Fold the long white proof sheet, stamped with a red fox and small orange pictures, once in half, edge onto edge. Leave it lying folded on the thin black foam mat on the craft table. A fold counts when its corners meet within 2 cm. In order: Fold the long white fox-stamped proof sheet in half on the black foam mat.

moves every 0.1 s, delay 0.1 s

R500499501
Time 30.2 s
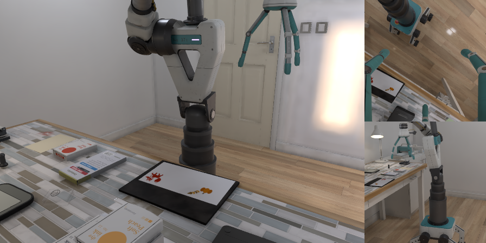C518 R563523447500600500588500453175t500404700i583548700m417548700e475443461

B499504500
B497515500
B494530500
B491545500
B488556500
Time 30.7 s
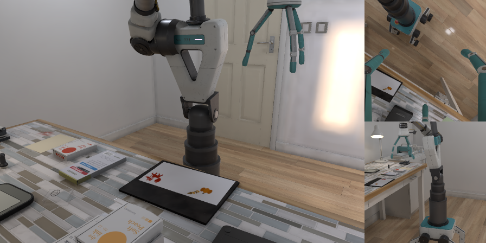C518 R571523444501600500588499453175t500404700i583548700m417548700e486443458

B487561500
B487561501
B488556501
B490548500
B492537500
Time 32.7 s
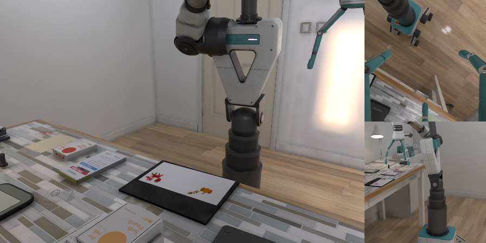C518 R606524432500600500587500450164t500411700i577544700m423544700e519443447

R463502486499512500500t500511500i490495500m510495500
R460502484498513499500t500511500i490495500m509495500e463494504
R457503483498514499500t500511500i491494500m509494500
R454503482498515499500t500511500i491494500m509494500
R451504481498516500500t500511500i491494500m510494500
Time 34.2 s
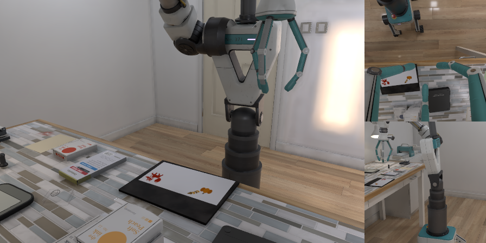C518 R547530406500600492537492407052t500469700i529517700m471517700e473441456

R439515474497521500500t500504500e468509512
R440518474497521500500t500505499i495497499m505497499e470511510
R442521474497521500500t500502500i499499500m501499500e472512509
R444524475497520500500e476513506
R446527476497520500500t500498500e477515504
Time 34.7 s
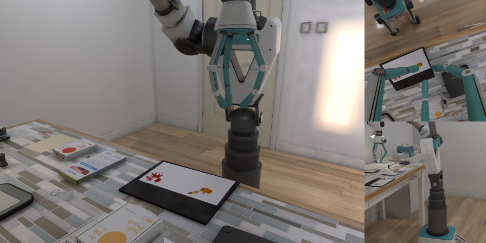C518 R521538394498599489507489401035t500477700i521512700m479512700e459445461

R449530478497520500500e479516502
R452534480498520500500e482517499
R457538481498519500500e484518497
R462541483498518500500e488518494
R469543486498517500500
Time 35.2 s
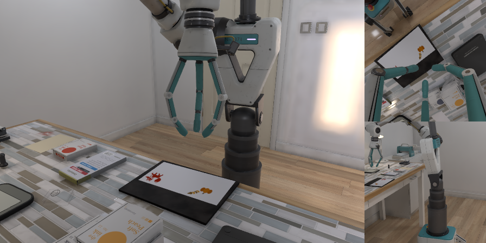C518 R502552386495599487481486403036t500475699i521512700m479512700e452452461

R474544489497516500500
R480545492498516500500e489527488
R485544493498515500500e489530487
R490542495498514500500e492529486
R494539497498512500500e493528487
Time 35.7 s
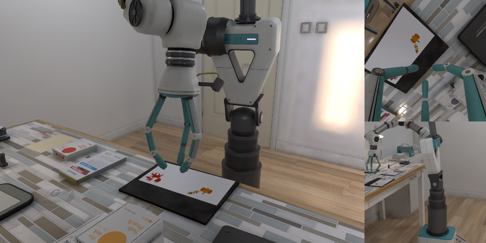C518 R494567382493599486463484409036t500475699i521512700m479512700e450458458

R497535499498511500500e494527488
R500531500498509500500e493526490
R500522500499507500500e497518492
hold
hold
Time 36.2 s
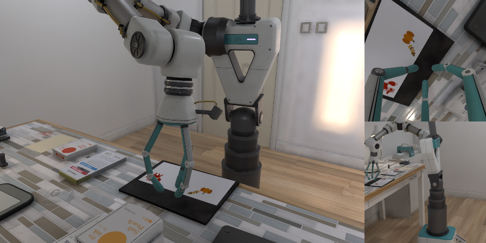C518 R492580381492598485451483415036t500475699i521512700m479512700e447468453

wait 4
R502498501
R503498501
hold
R503498500
hold
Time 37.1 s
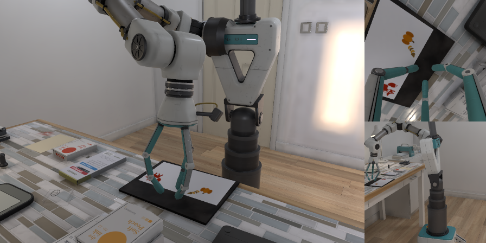C518 R493580381491598485450483415036t500475699i521512700m479512700e448468453

hold
hold
R501503501
R500508502
R500511502
R500510502
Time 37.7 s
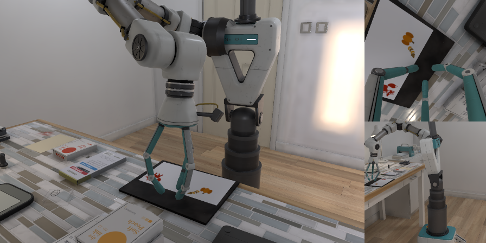C518 R493581381491598485450483415036t500475699i521512700m479512700e448468453

R500506501
R501502501
R504501504
R507501507500498500500
R511500512500496500500t500499501
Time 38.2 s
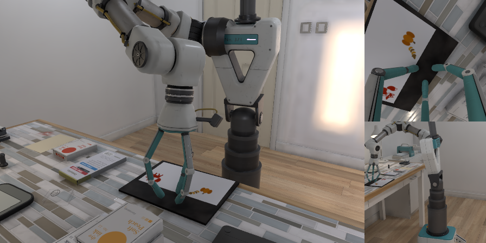C518 R493584382492599485450483415035t500477699i521512700m479512700e448470452

R515500516500494500500
R518499520500492500500t500495502
R519500522500490500500
R515500518t500494502
R510499512t500494501
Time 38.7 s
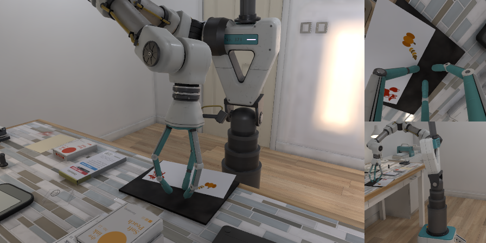C518 R498584387493598484457483411034t500478699i521512700m479512700e447468453

R505495505500498500500
R503489502t500494501
R503485501500499501500t500495501e501492504
R505483501501499501500t500501500e504491502
R510483503503498503500t500503499
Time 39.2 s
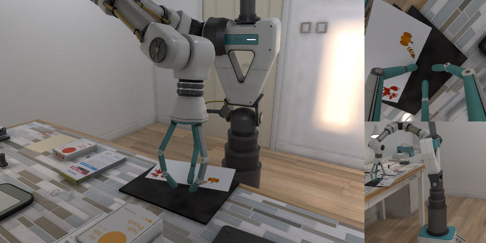C518 R500581390493598484461483410038t500472701i521512700m479512700e448466454

R516485504506496505500
R522486507509494508500
R525488508511493510500t500501500
R529490510512492511500
R531492510513491512500
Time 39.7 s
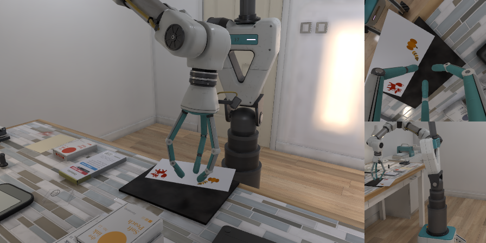C518 R505576392487599491467487406036t500475700i521512700m479512700e455463450

R533493511514490512500
R534495512515489513500
R535497512516489514500
R536498513516489514500e560507473
R536499513516489514500e560513474
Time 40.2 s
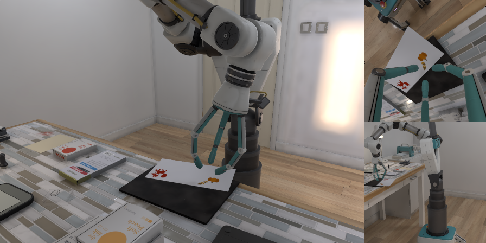C518 R517574398469595508482503402036t500476700i521512700m479512700e478463438

R535501513516489514500e556519476
R533503513515489514500e549528477
R531504513515490513500e547529480
R528505513513491512500
R525507512512492511500
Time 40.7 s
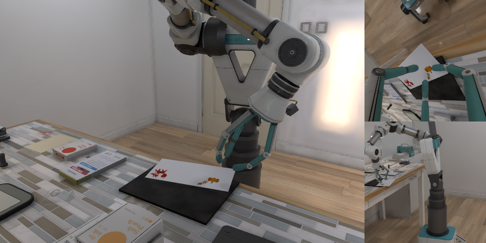C518 R528574404451584521494521402036t500476700i521512700m479512700e498472429

R519509510511492510500e533531488
R513511508509493508500e519537488
R507509505506496506500
R503505503503498503500
hold
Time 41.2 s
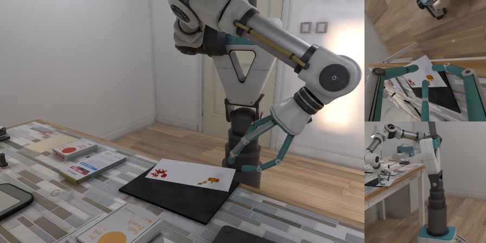C518 R533577407439575526499533406036t500476700i521512700m479512700e507482426

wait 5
R500500501
hold
hold
R496507503500495500500
R492514504500492500500
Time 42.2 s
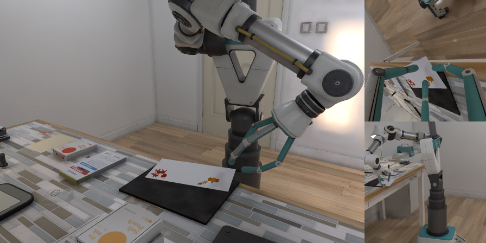C518 R533577407439574527500533406036t500476700i521512700m479512700e507483425

R491521504500492500500
R493522504
R494518503
R492513504500499500500
R486506506
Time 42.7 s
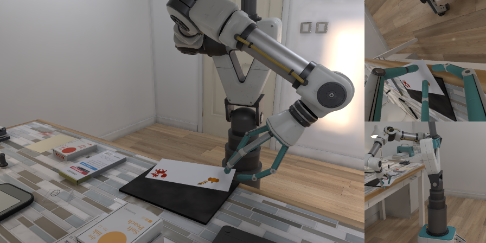C518 R530584408437574522507533406036t500476700i521512700m479512700e506485425

R481502508
R480500508
R483499507
R489498505
hold
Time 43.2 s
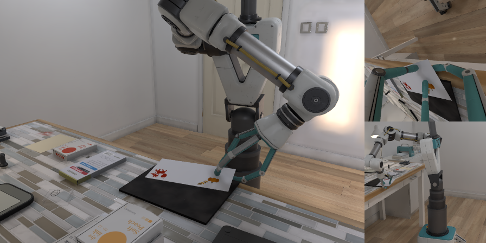C518 R524586410437575522507533406036t500476700i521512700m479512700e500485425

hold
hold
hold
R501497500t500505500i495497500m505497500
R501494500
R501492500t500505500i495497500m505497500
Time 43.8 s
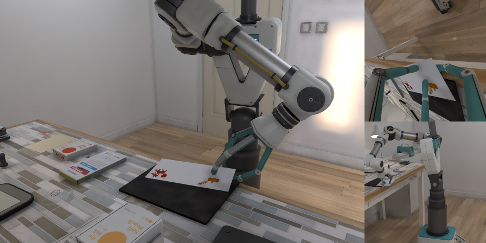C518 R522586411437574522507533406030t500479700i518510700m482510700e499484426

R500492501t500505500i495497500m505497500
R500493501t500505500i495497500m505497500
R500493501t500505500i495497500m505497500
R501493501t500505500i495497500m505497500
R501492501t500505500i495497500m505497500
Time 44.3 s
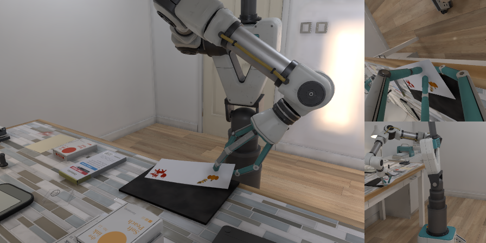C518 R522583411437575522507533406012t500487700i511506700m489506700e498483426

R501492501t500505500i495497500m505497500
R501492500t500505500i494497500m505497500
R501493500t500506500i494497499m506497499
R501493500t500506500i493496499m507497499
R501492501t500507499i492496498m507497499
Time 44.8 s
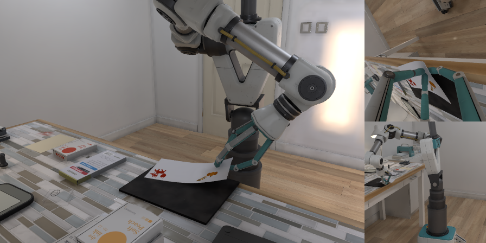C518 R522580411437574522507533406002t500493700i507504701m494502701e498481426

R500490501t500508499i496497498m507497499
R500484501t500507498i491494496m508496497
R500476500t500511496i485490494m513493494
R498466500t500514494i479487491m518489491e494478508
R496458499499501499500t500515494m519489491e489472511
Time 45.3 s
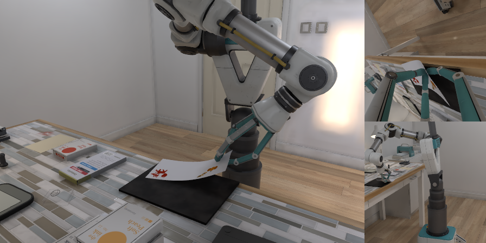C518 R522574410437574522507533406000t500496701i506505702m495502701e497477428

R492451497498503496500i480487491e479468515
R488446495496505493500
R482443493495507489500
R477443491494508487500
R471445488493509485500
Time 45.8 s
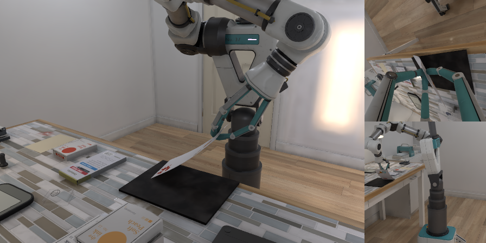C518 R519556409444580521505529404000t500496701i506505701m495502701e489466433

R468449487492509484500e443479533
R464457485492509484500e444486533
R463467484492509485500e449492531
R467485486494508487500e455503524
R474499489495507489500e463508518
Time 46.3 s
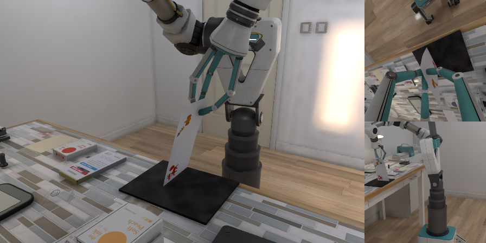C518 R506540402467593518498518402000t500496701i505505701m495502701e464458447

R484506493497504493500
hold
R499502499499501499500
hold
hold
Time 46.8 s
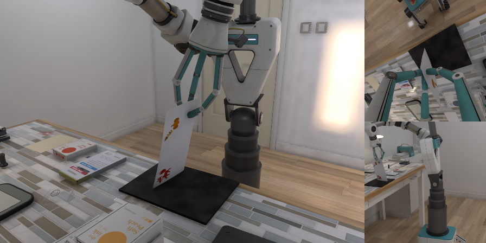C518 R502542400474595516495516401000t500496701i505505701m495502701e458460450

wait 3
R502499500
hold
hold
R503500500500499501500
R504501500501498503500
R504501500501498504500
R504502500502498505500
hold
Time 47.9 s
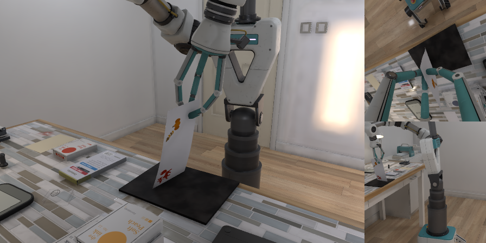C518 R503542400471594517496516401000t500496701i505505701m495502701e460460448

hold
R501500500500499501500
R501499501
hold
hold
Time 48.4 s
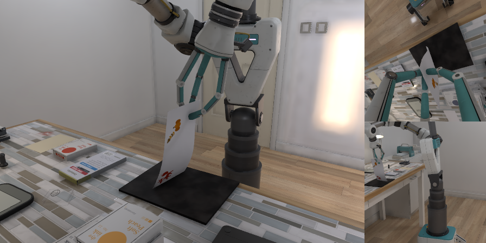C518 R502542400468593517497517402000t500496701i505505701m495502701e461460447

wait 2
Rt500511495i485490493m515492493
Rt500501497i496496496m504499496
Rt500491499i505501498m494504498
Rt500490500i508503499m492506499
Rt500490500i508503500m491507500
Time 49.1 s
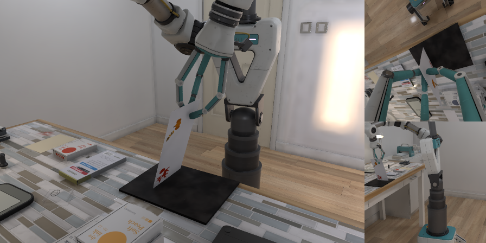C518 R503542400468593517497517401005t500490699i508505699m492503699e461460448

Rt500496500i504502500m496503500
Rt500499500
R501499500t500501500
R499502499500501501500
R497505496501503501500
R494510494502505502500
R491514492503506503500
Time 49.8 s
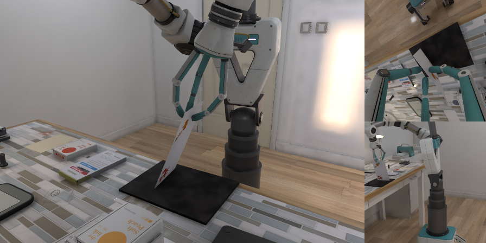C518 R502543400468593517496517402019t500484699i514508699m486508699e461460447

R490517491503507504500
R490518491503507504500
R493518493503506503500
R494517495502506503500
R497513497
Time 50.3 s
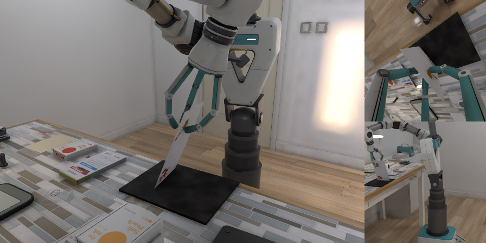C518 R498549397466591524487521403019t500484699i514508699m486508699e463465443

hold
R501503500500501501500
hold
hold
hold
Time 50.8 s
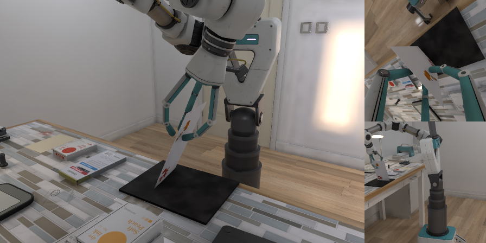C518 R497553396465590526483522404019t500484699i514508699m486508699e464467442

R503499503500496500500
R504499506501492501500
R506499508501489501500
R507499509501487502500e504492502
R507499509501487502500e504492502
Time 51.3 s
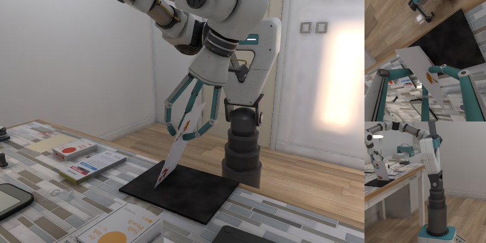C518 R498553398462589524492522403019t500484699i514508699m486508699e464466442

R507499509501487502500
R505499507
hold
hold
hold
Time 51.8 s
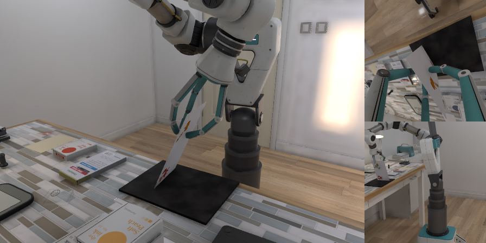C518 R499553400458589520502523403019t500484699i514508699m486508699e465464443

hold
R502499501500499500500t500505500i496498500m504498500
R502499501500498500500
R501499501498498496500t500505500i496498500m503498500
R500499502496499493500t500505500i496498500m504498500
R498499502495499489500t500505500i496498500m503498500
R497499503494500487500t500505500i496498500m503498500
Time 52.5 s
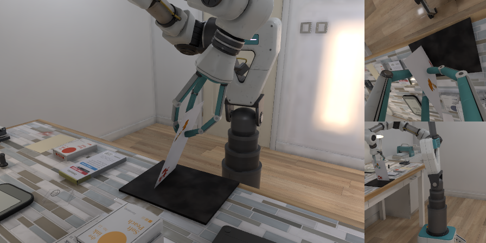C518 R499553400462591517505521402005t500492699i508505699m492505699e461464445

R495499503493500484500t500505500i496498500m504498500
R492499505491500481500t500505500i495497500m504498500
R489500506490500478500t500506500m505498500
R488502507489500477500t500507499i494495499m506497499
R488504507489500477500i497497499e445525547
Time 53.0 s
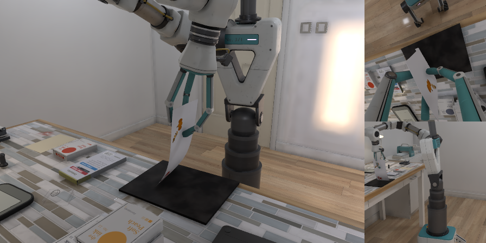C518 R498553400481598509509510401001t500495701i507505701m493504700e447467454

R489506506489500477500i497497498m507496498e448529548
R490508506489500476500m507496499e452534549
R491510505489500476500
R492512505489500476500t500507497i494495497m506496497
R493514504489500477500t500511495i489492495m511493494
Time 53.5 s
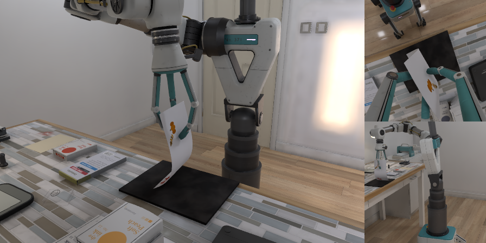C518 R495556402516598493509491401000t500496701i507506701m494504702e424481476

R494516504489500477500t500513495i486490494m514491493
R494519503489500477500t500513495
R496522503489500476500
R498524502489500477500
R500523501491500481500e489550535
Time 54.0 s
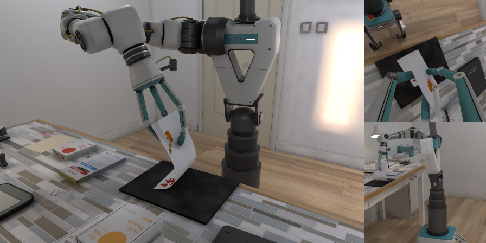C518 R495562402542588481505477403000t500497701i506506700m495504701e415496490

R503522500493500485500e494555526
R504520499495500489500e500566519
R506522498496501491500e506578515
R510524496496501492500e514587511
R513526495497501493500e518579507
